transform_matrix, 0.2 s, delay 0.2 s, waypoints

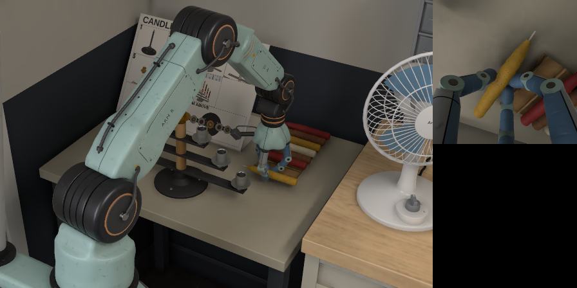R 541 -87 30, 1 0 -100, 100 4 1, 16, tips 0 -21 147, 9 10 144, -9 10 144. Base. Camera -771 -627 1039, 74 39 -55, 48 -88 2
matrix: -0.035 0.999 0.011 0.541 0.999 0.035 -0.003 -0.087 -0.003 0.011 -1.000 0.030; gripper: 0.016; thumb: 0.000 -0.021 0.147; index: 0.009 0.010 0.144; middle: -0.009 0.010 0.144
base: 0.000 0.000 0.000

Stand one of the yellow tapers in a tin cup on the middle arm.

matrix: 0.111 0.979 0.172 0.543 0.993 -0.101 -0.068 -0.081 -0.049 0.178 -0.983 0.075; gripper: 0.001; thumb: 0.000 -0.009 0.142; index: 0.005 0.002 0.140; middle: -0.005 0.002 0.141
